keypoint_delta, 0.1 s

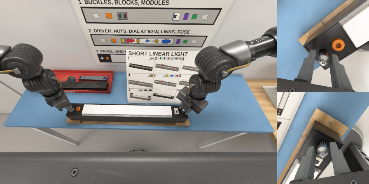R 221 537 244, 0 100 -1, 68 0 -74, 27. L -335 537 257, 0 100 0, 62 0 -79, 27. Base. Head 0 57. Camera 1498, 0 84 54, 100 0 0

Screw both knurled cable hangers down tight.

R500500500488500482512500518 L500500500513500516488500485 B500500500
